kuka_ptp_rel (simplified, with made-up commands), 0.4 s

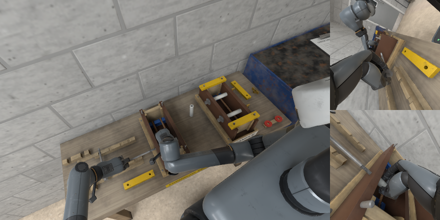R joints 17 4 -62 88 -24 -88 71, 465 50 91, 3 -17 -99, 99 -12 5, 16, tips 18 28 124, 25 60 125, 6 60 125, -14 43 57. L joints 7 60 -23 93 116 -60 -119, 488 275 96, 41 -31 -86, 28 94 -21, 16, tips 16 -27 123, 25 -60 125, 6 -60 124, -14 -43 56. Torso joints 824. Base. Camera 99 185 931, 52 -23 -82, -53 -84 -10

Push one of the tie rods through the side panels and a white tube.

R: PTP_REL {A1 -0.45, A2 0.32, A3 0.25, A4 0.64, A5 0.18, A6 0.64, A7 0.21}
R: GRIP(1.1)
L: PTP_REL {A1 -0.21, A2 -0.23, A3 -0.47, A4 1.34, A5 -0.84, A6 1.09, A7 1.05}
L: GRIP(1.7)
